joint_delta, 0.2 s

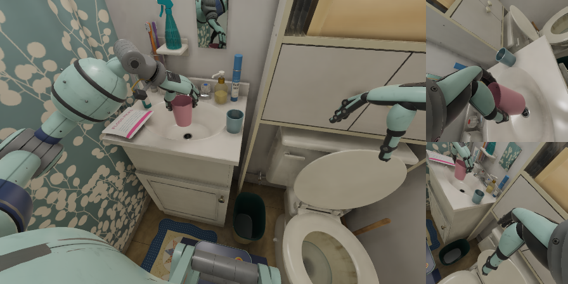R joints 85 72 -61 134 -95 77 -147, 428 -233 1020, 0 -1 -100, 87 50 -1, 96, tips 15 -12 123, 21 106 124, 4 106 125, -13 107 122. L joints 52 48 -36 113 65 -80 -20, 563 222 936, 29 17 -94, -50 86 0, 66, tips 16 -5 125, 21 -86 125, 4 -87 125, -12 -83 121. Torso joints 319. Camera 125 17 1263, 66 14 -74, 21 -98 0

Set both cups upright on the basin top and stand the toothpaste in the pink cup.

L521451470540456465574485t500488500i500507499m500504500r500501500
